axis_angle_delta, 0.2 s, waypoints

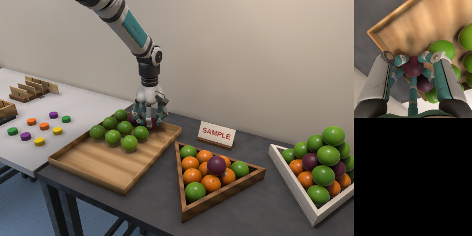R 685 254 899, 0 -1 -100, -52 85 -1, 44, tips 0 -29 146, 29 -9 147, 17 24 146, -18 25 146, -29 -10 146. Base. Camera 194 -467 1404, 57 66 -49, 77 -64 4

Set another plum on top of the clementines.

position: 0.0 -0.8 1.9; rotation: 0.53 0.09 -0.84 1.2; gripper: 2.9; thumb: 0.0 1.1 -0.4; index: -1.6 0.5 -0.7; middle: -0.7 -1.1 -0.6; ring: 0.9 -1.3 -0.7; little: 1.4 0.5 -0.6
base: 0.0 0.0 0.0
